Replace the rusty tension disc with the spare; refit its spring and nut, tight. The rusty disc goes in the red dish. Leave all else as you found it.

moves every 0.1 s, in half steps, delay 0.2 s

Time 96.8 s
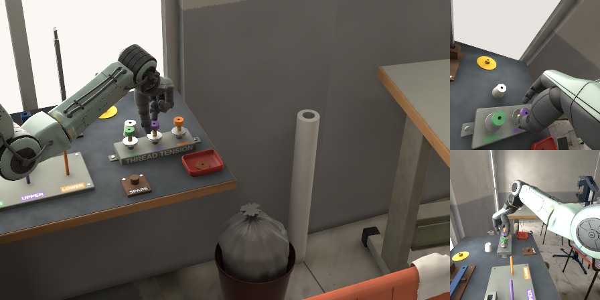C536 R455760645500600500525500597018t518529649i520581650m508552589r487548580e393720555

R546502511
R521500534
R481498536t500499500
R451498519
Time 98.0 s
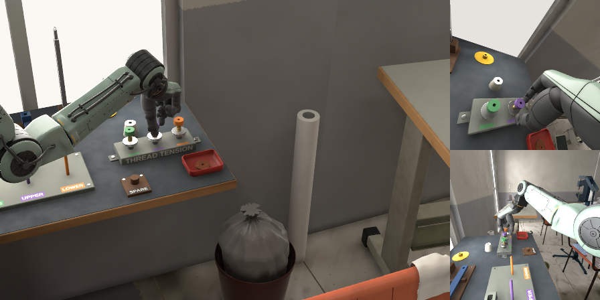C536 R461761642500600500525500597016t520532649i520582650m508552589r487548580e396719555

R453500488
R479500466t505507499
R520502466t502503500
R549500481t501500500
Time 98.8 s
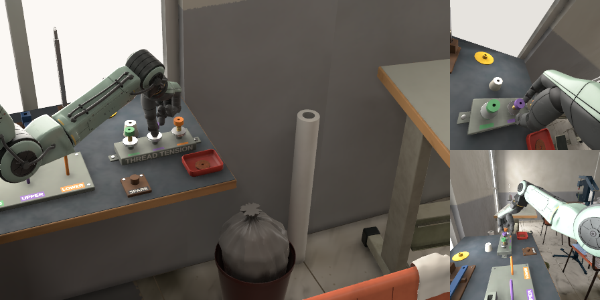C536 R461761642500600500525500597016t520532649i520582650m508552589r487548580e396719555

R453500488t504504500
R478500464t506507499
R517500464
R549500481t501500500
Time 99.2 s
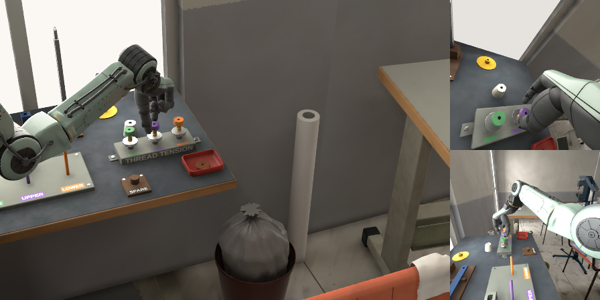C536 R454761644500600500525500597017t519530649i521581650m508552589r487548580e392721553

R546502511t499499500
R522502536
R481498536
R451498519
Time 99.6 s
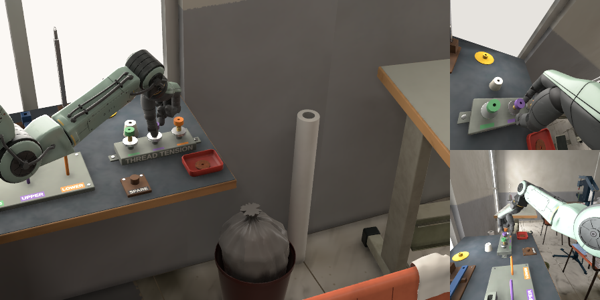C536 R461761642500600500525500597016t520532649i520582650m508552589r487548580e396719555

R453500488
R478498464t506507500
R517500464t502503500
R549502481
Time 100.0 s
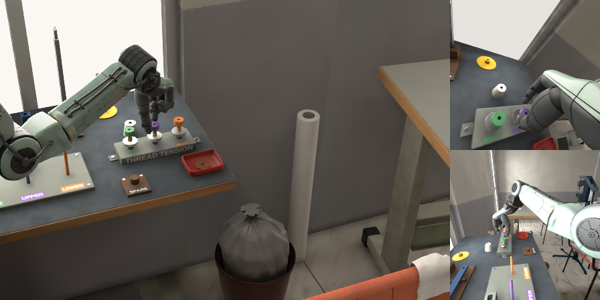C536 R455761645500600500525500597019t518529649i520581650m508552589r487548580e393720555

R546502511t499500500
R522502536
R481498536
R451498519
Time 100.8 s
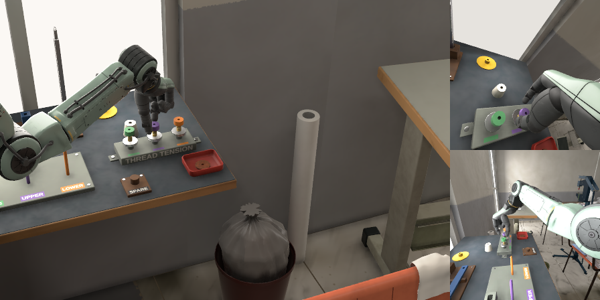C536 R454761644500600500525500597017t519530649i521581650m508552589r487548580e391721553

R546502511
R520502536t499499500
R481498536
R451498519
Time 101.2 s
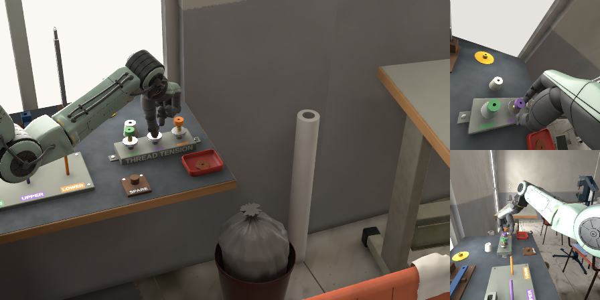C536 R461761642500600500525500597016t520532649i520582650m508552589r487548580e396719555

R453500488t504504500
R478498464t506507500
R519500464t502503500
R546502479
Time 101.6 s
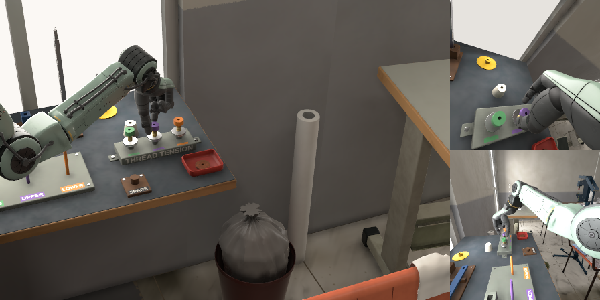C536 R455761645500600500525500597018t518529649i520581650m508552589r487548580e393720555

R532502502t499499500i499498499
R497500519i499495499
R486496518
R493498506
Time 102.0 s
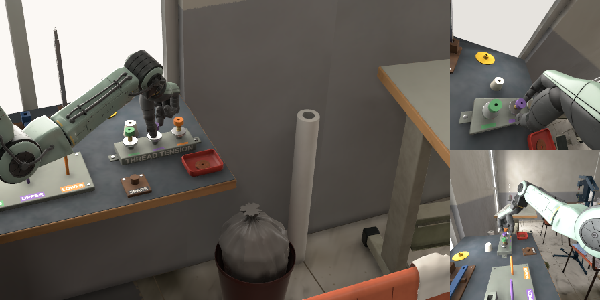C536 R459761641500600500525500597016t520532649i520582650m508552589r487548580e394720554

Ri500500499
Ri500501500
hold
Ri500500501
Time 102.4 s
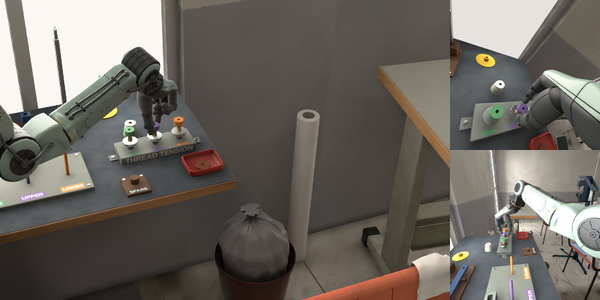C536 R458761644500600500525500597016t520531649i520581650m508552589r487548580e394720555

Rt500504500i500498500
Rt500506500i501494500
Ri501494500
Rt500505500i501495500
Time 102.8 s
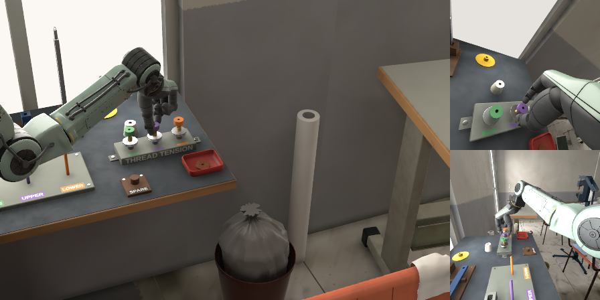C536 R458761643500600500525500597016t520532649i520581650m508552589r487548580e394720555

Rt500499500i500497500
Rt501510497i501491497m500500499r500500499
Rt501519494i502482494m500500496r500500496
Rt502527491i504475491
Rm500500496r500500496
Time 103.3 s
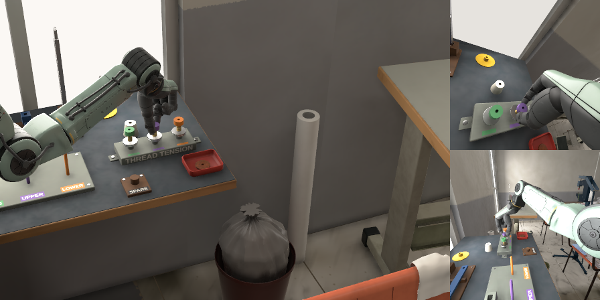C536 R458761643500600500525500597010t520535649i521576650m508552589r487548580e394720555

Rt503526491i504476491m500500496r500500497
Rm500500496r500500497
Rm500500496r500501497
Rm500500496r500501497
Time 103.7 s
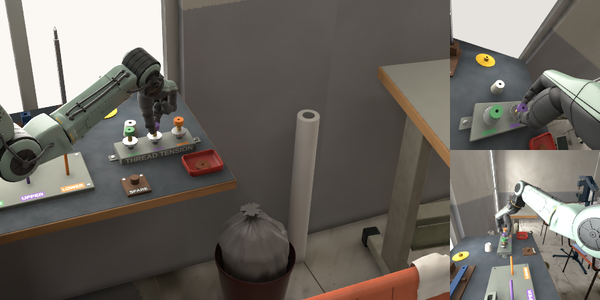C536 R458761643500600500525500597007t519537649i521574650m508552583r487548574e394720555

hold
Rm500500497r500501497
hold
R502498501m500501498r500501498
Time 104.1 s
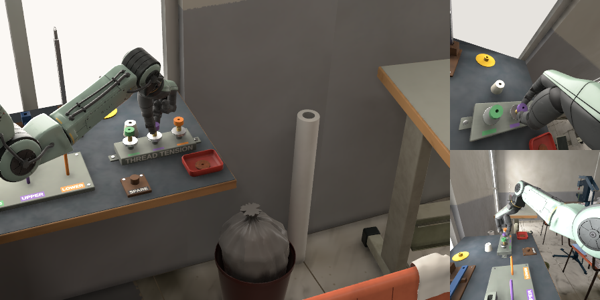C536 R458761643500600500525500597007t519537648i521574650m508552579r487549571e394720555

Rt504525491m500501498r500501498
hold
hold
R500498500500526500500
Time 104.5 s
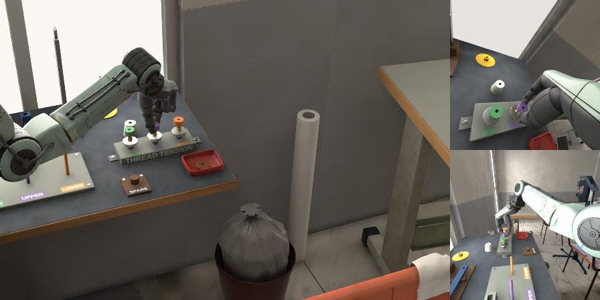C536 R458761643500600500525500597008t519537649i521574650m508553576r486551568e394720555

R500498500500552500500
R500500500500558500500
R500500500499558498500
R501500502499560498500
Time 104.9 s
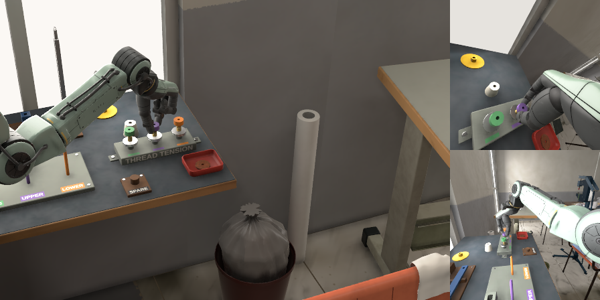C536 R458761643499600500548501588008t519537648i521574650m508554576r486551567e391721554

R502500499500560500500
R502500499500558500500
R502502499499558498500
R500502500499560498500
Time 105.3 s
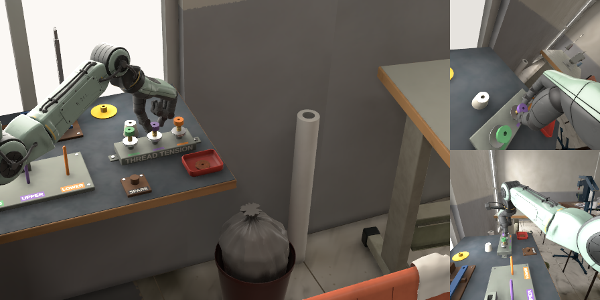C536 R458761643499600500582500558008t517536648i521574650m508554576r486551567e386722554

R500502500500556500500t510526492i504478492m500501500r500501500
R501500504500534500500
hold
Rt513526492
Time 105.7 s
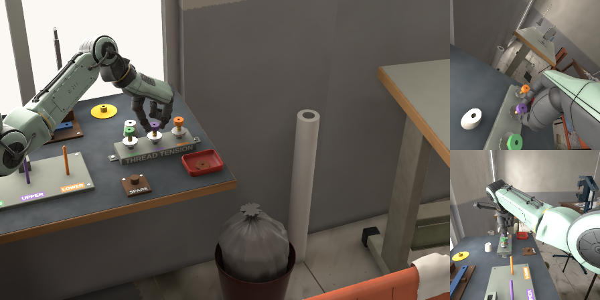C536 R458761643501600501598499518008t514536648i522572649m508554576r486552567e386720560

hold
R500500500500500500500
hold
hold
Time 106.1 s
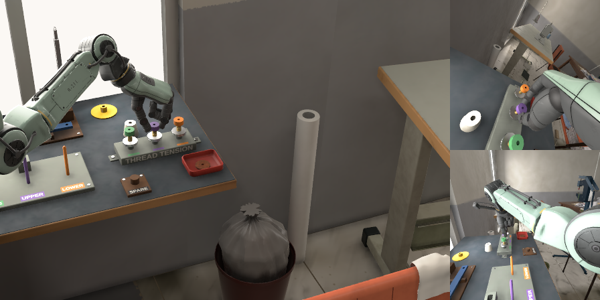C536 R458761643501600500598499517008t515536648i522572650m508554576r486552567e386720560

Rt513527491
Rt511523493i502483494
Rt505510498i501493498
Rt499500500i500501500
Rt500499500
hold
Rt502500500i500501500
Rt502499500i500502500
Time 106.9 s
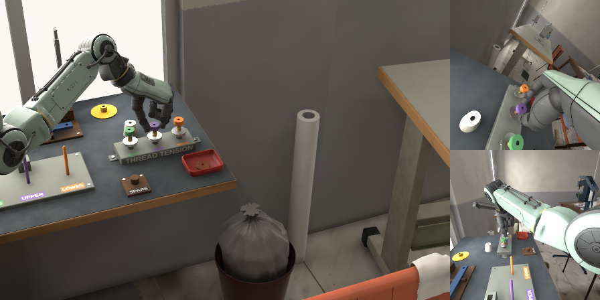C536 R458761643501600500598499517011t514535648i522574650m508554576r486552567e386720560

Rt502495500i499507500m500499503r500499502
Rt504491500i498510500m500498508r500497507
Rt504492500i498509500m500498509r500497508
Rt503496500m500499508r500498508
R500500500i499502500m499500506r500499506
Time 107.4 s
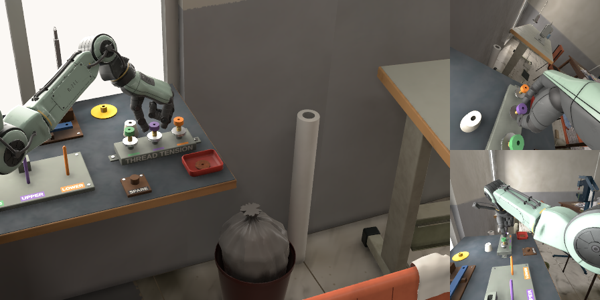C536 R458761643501600500598499518021t517528648i521583650m508553581r487550572e386720560

Rr500500504
R501488502
R499474502m500500501
R493456496500496500500
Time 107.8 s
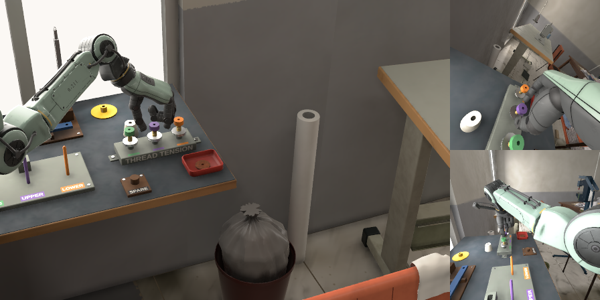C536 R458761643501600500598499518025t519525648i520586650m508552588r487548579e386720560

R488444487501494498500
R484446479506486492500m500501501
R479456475510478485500
R475466467514474482500
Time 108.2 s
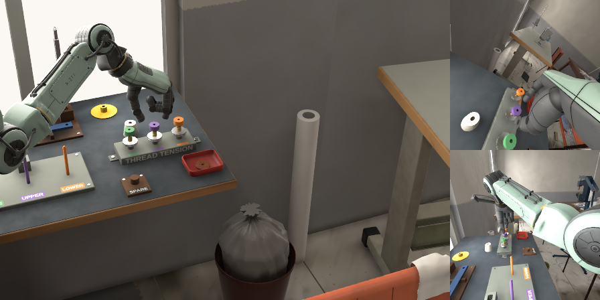C536 R457752642502600501598498520025t519525648i520586650m508552589r487549579e385720560

R472472464516472481500
R472474464516472481500
R471474462514472482500
R471474462514472482500
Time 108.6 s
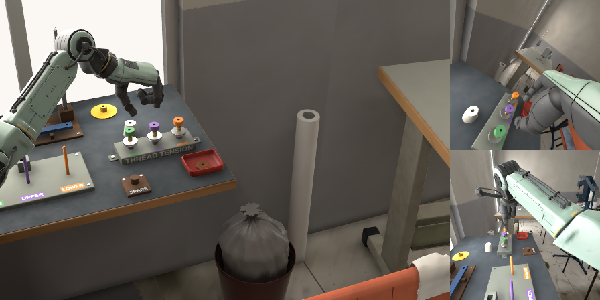C536 R451742635515598514590481539025t519525648i520586650m508552589r487549579e375726541

R474474463516472481500
R477478469512476484500
R483484475509482487500
R491492488506490492500
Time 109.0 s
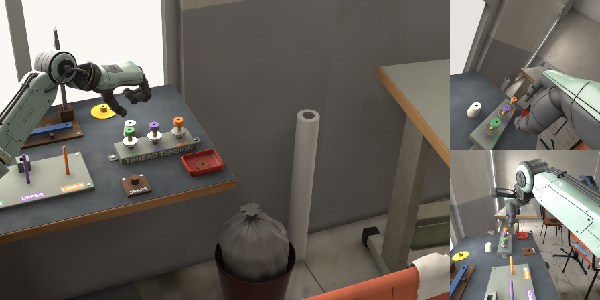C536 R446736628524593528576464554025t519525648i520586650m508553589r487549579e364726525

R497500497
hold
hold
hold
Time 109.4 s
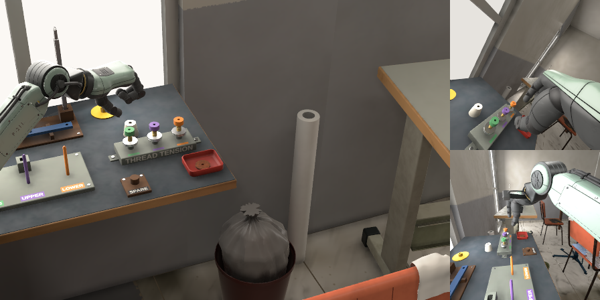C536 R444734625527590533570458558025t519525648i520586650m508553589r487549579e362726522

hold
hold
R500502500
hold
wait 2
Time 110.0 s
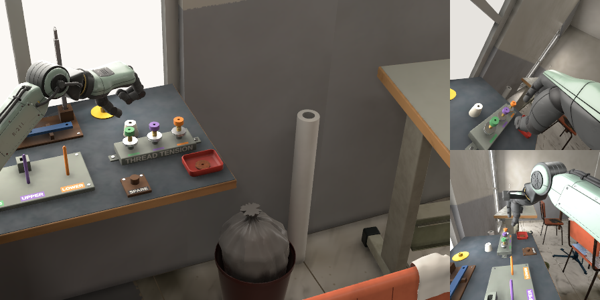C536 R444735626527591533570458558025t519525648i520586650m508553589r487549579e362726522

hold
hold
hold
hold
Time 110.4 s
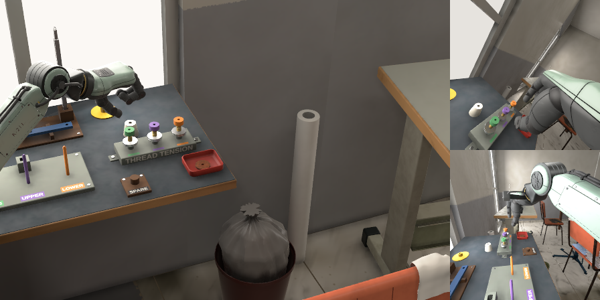C536 R444735625527591533570458557025t519525648i520586650m508553589r487549579e362726522

hold
hold
hold
hold
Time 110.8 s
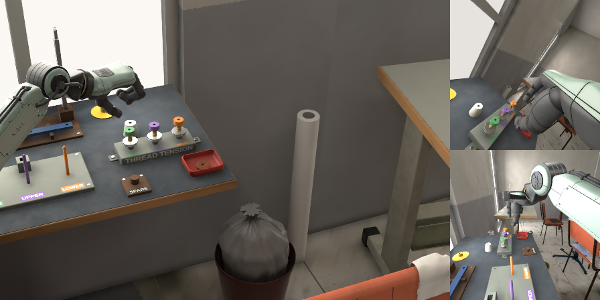C536 R444735625527591533570458557025t519525648i520586650m508553589r487549579e362726522

done
